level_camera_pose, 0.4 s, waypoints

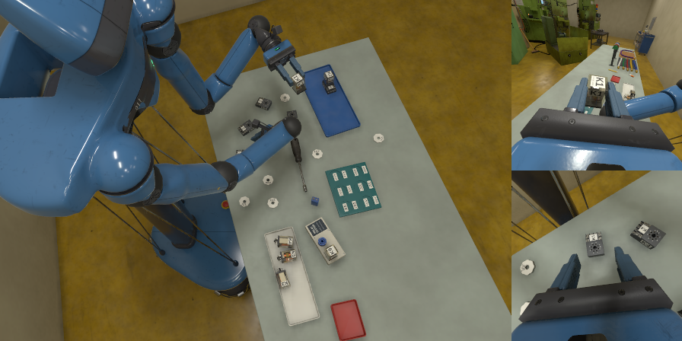R -132 1421 734, -64 77 7, 11 0 99, 64. L 31 1088 804, 51 15 -85, -86 8 -51, 34. Base. Camera 2294, -8 91 41, 100 9 0
R467855434436577507511500599064 L508772451551515415414508449034 B500500500

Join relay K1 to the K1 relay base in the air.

R462868433436577507511500599064 L508772450551515416414508449000 B500499500
